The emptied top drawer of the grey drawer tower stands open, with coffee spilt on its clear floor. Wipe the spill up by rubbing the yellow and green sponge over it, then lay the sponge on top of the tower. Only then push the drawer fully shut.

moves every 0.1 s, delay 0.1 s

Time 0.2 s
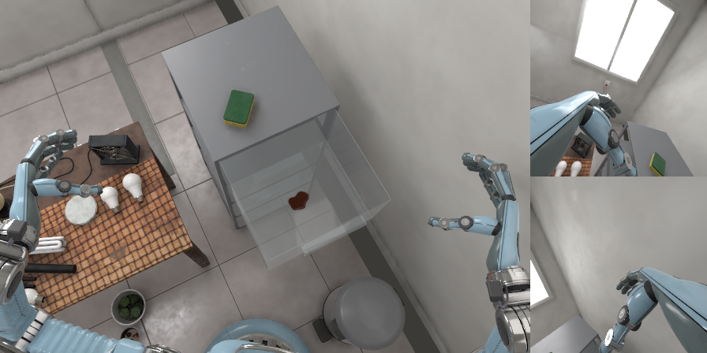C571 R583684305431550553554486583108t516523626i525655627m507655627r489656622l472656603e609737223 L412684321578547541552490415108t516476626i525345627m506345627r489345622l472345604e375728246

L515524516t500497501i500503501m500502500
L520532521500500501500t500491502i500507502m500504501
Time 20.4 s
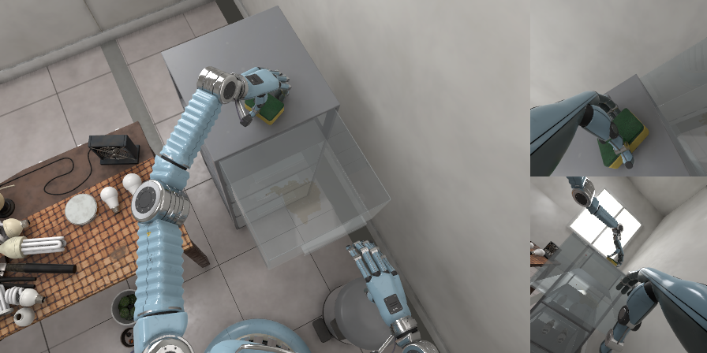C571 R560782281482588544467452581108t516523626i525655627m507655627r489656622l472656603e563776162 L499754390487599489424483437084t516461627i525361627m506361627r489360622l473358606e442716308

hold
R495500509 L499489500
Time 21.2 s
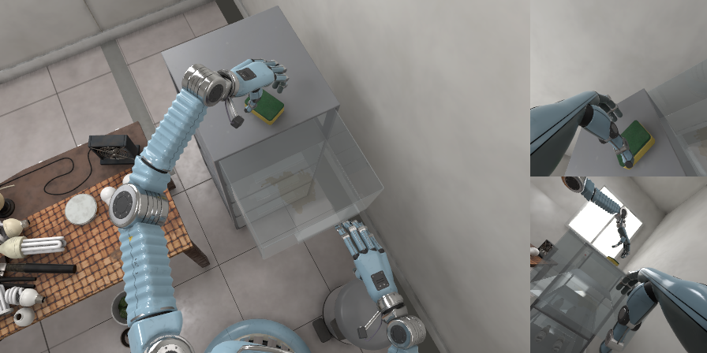C571 R553782297482588544467452582108t516523626i525655627m507654628r489656622l472656603e564781175 L496736384496600498425496435084t516461627i525361627m506361627r489360622l473357606e432714307

R478499541m500502499 L484481472510498488500
R480499540e485507542 L486482471510498487500
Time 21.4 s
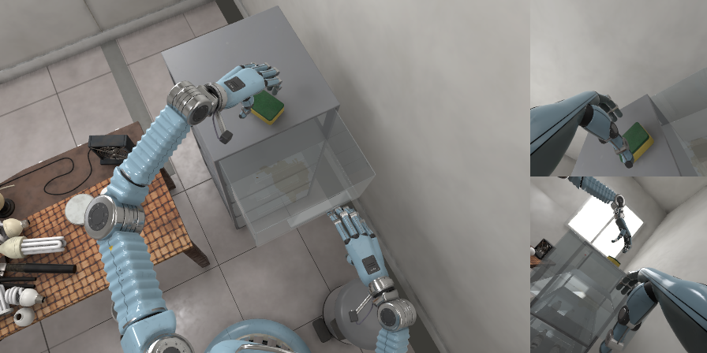C571 R548782306482588544467452582108t516523626i525655627m506654628r489656622l472656603e562784185 L493732379505600507426508433084t516461627i525361627m506361627r489360622l473357606e419716302

R480499540e487504541 L486483471510498487500
R479499541m500503500e499499538 L486483473509499488500
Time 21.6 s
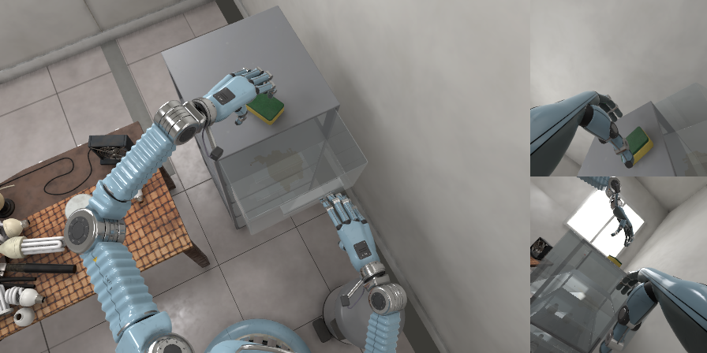C571 R542782318482588544467452582108t516523626i525655627m506654627r489656622l472656603e558785199 L489727372516597518430524433084t516461627i525361627m506361627r489360622l473357606e404719292

R480499541e503496537 L488484475508499489500
R480500541e504493537 L491488480506499492500
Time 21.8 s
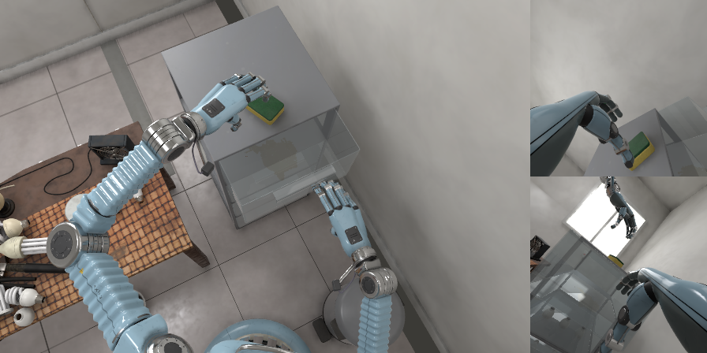C571 R538782327482588544467452582108t516523626i525655627m507655628r489656622l472656603e559785207 L487723366524594525433535434084t516461627i525361627m506361627r489360622l473357606e397720286

R479499541m500502499e506490537 L494492486504500495500
R480499539e506489537 L497496494502500497500
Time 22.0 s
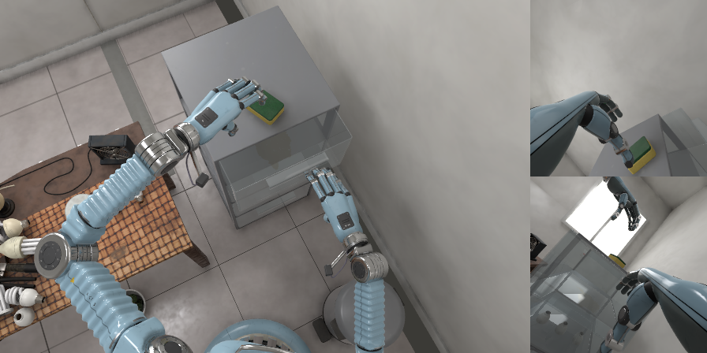C571 R534782334482588544467452582108t516523626i525655627m506655628r489656622l472656603e560784212 L486721364527592528434539435084t516461627i525361627m506361627r489360622l473357606e395720284

R482500537e506487535
R486500530e502489528
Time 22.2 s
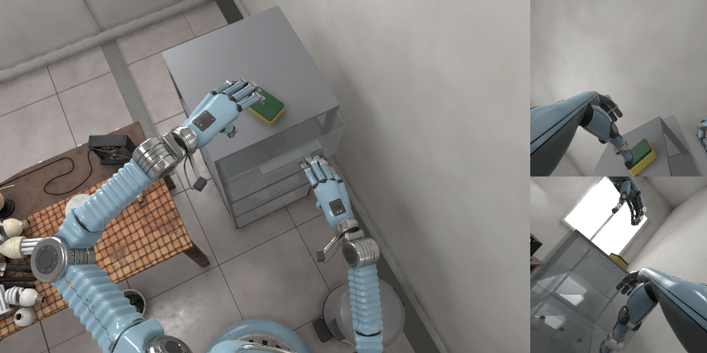C571 R529782345482588544467452582108t516523626i525655627m506656627r489656622l472656603e562780224 L486720363529591529435541436084t516461627i525361627m506361627r489360622l473357606e393720282

R490499521e497492520 L500500499
R493499514e498495514
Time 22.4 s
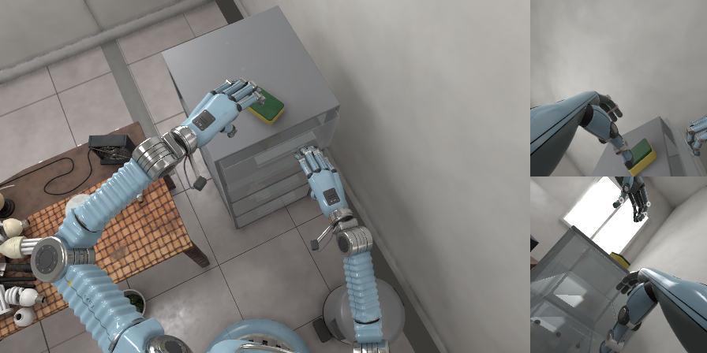C571 R527782350482588544467452582108t516523626i525655627m506656627r489656622l472656603e561778228 L486720363529591529435541436084t516461627i525361627m506361627r489360622l473357606e393720282

R495499511e501495511
R496500509e503495509 L500500500
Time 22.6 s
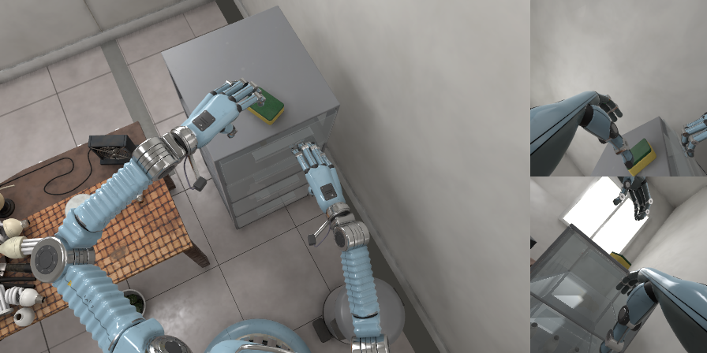C571 R526782352482588544467452582108t516523626i525655627m506655627r489656622l472656603e561777231 L486720363529591529435540436084t516461627i525361627m506361627r489360622l473357606e393720282

R496500508e503495508
Re502497505
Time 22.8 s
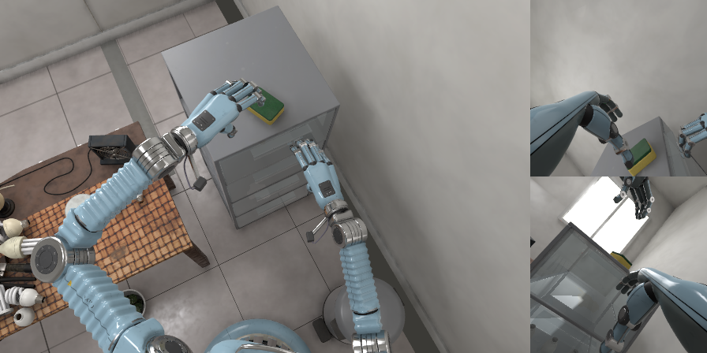C571 R525782354482588545467452581108t516523626i525655627m507656627r489656622l472656603e562775233 L486720363529591529435540436084t516461627i525361627m506361627r489360622l473357606e393720282

R500500500
R504500492
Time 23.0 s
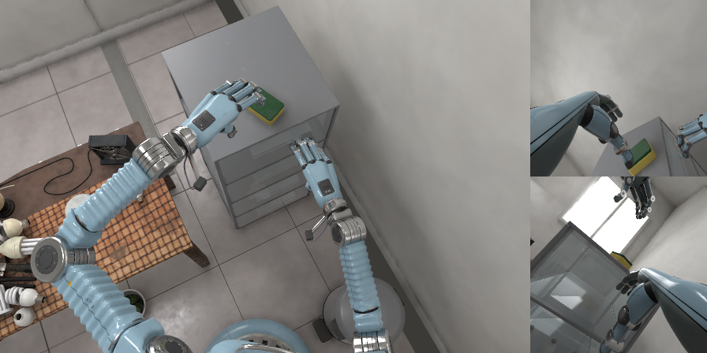C571 R525782354482588545467452581108t516523626i525655627m507656627r489656622l472656603e562775233 L486720363529591528435540436084t516461627i525361627m506361627r489360622l473357606e393720282

R509499482
R515495471m500499500
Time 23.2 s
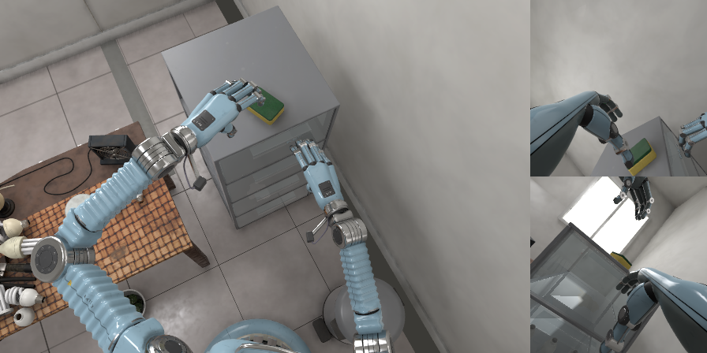C571 R526782351482588545467452581108t516523626i525655627m507657627r489656622l472656603e564777229 L485720363529591528435540436084t516461627i525361627m506361627r489360622l473357606e393720282

R518489464
R518485463
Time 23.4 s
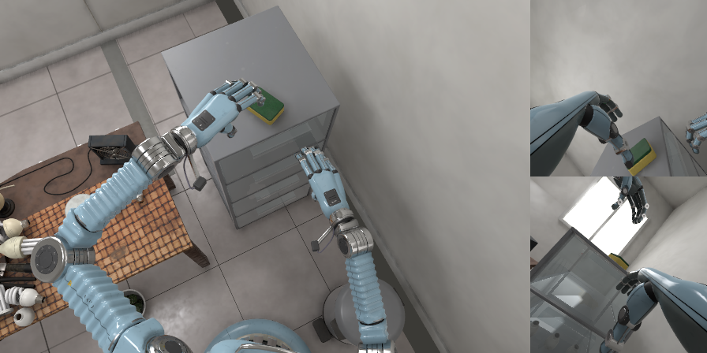C571 R529780345482588545467452581108t516523626i525655627m507656627r489656622l472656603e565777226 L485720363529591528435540436084t516461627i525361627m506361627r489360622l473357606e393720282

R517482465499500500500
R513483472
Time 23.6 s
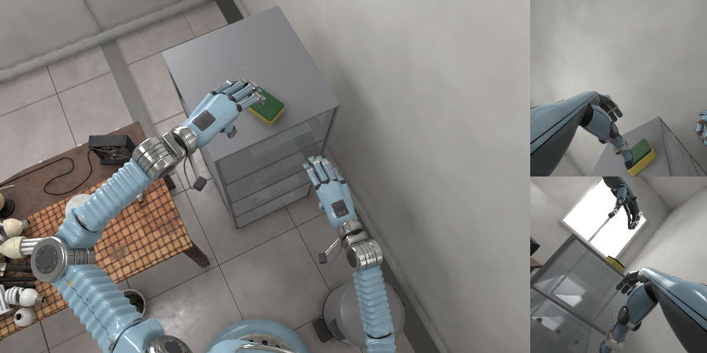C571 R534776335483588545468452582108t516523626i525655627m507656627r489656622l472656603e570779216 L486720363529591528435540436084t516461627i525361627m506361627r489360622l473357606e393720282

R509487480
R505493490
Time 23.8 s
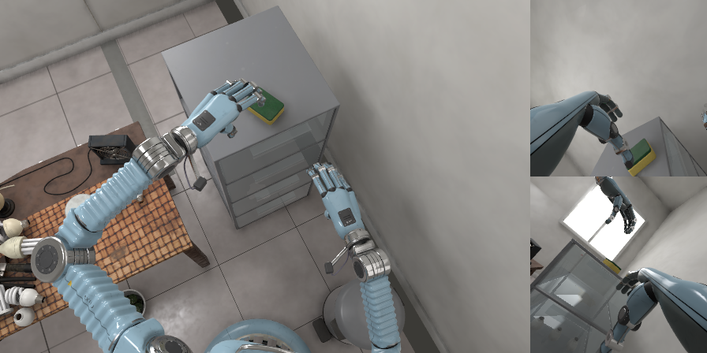C571 R536773330483588544468452582108t516523626i525655627m507656627r489656622l472656603e572779213 L486720363529591528435540436084t516461627i525361627m506361627r489360622l473357606e393720282

hold
hold
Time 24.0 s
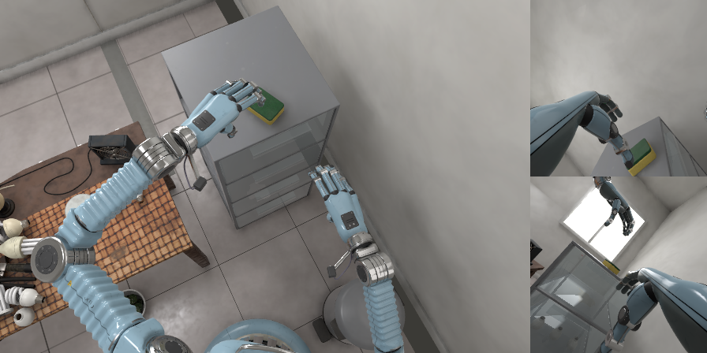C571 R537772330483588544468452582108t516523626i525655627m507656627r489656622l472656603e573779212 L486720363529591528435540436084t516461627i525361627m506361627r489360622l473357606e393720282

hold
hold
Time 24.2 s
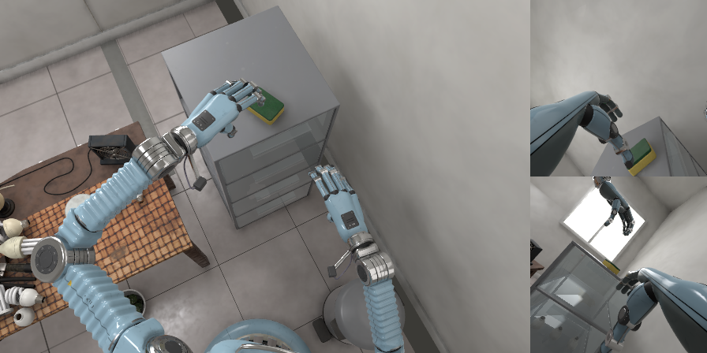C571 R536772330483588544468453582108t516523626i525655627m507656627r489656622l472656603e573779213 L485720363529591528435540436084t516461627i525361627m506361627r489360622l473357606e393720282

hold
hold
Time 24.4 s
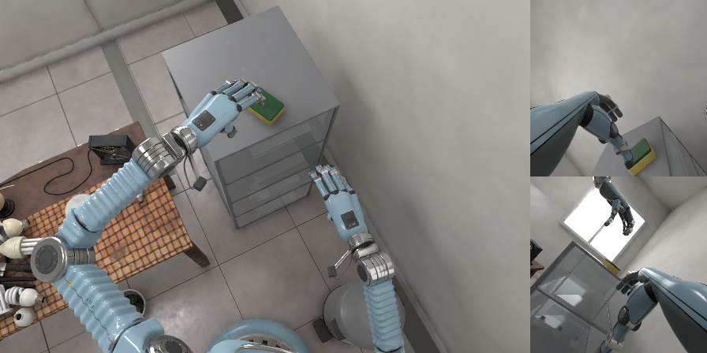C571 R536772330483588544467453582108t516523626i525655627m507656627r489656622l472656603e573779213 L485720363529591528435540436084t516461627i525361627m506361627r489360622l473357606e393720282

hold
hold
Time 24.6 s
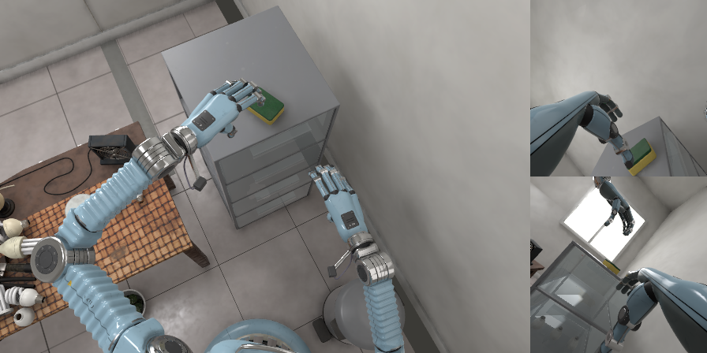C571 R536772330483588544467453582108t516523626i525655627m507656627r489656622l472656603e573779213 L485720363529591528435540436084t516461627i525361627m506361627r489360622l473357606e393720282

hold
hold
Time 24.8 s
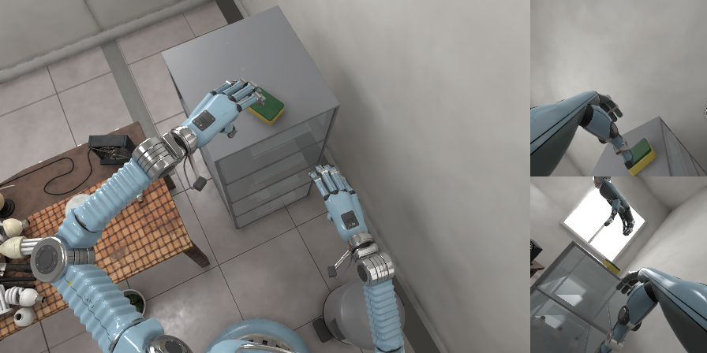C571 R536772330483588544467453582108t516523626i525655627m507656627r489656622l472656603e573779213 L485720363529591528435540436084t516461627i525361627m506361627r489360622l473357606e393720282

hold
hold
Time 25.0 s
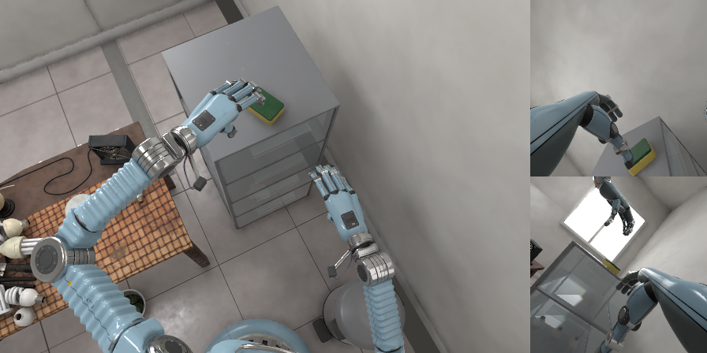C571 R536772330483588544467453582108t516523626i525655627m507656627r489656622l472656603e573779213 L485720363529591528435540436084t516461627i525361627m506361627r489360622l473357606e393720282

hold
hold
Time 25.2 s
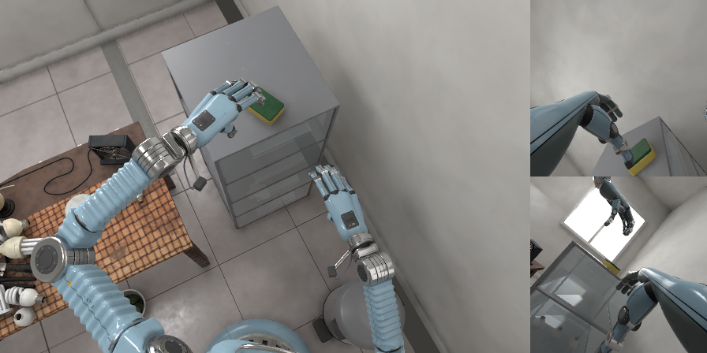C571 R536772330483588544467453582108t516523626i525655627m507656627r489656622l472656603e573779213 L485720363529591528435540436084t516461627i525361627m506361627r489360622l473357606e393720282

hold
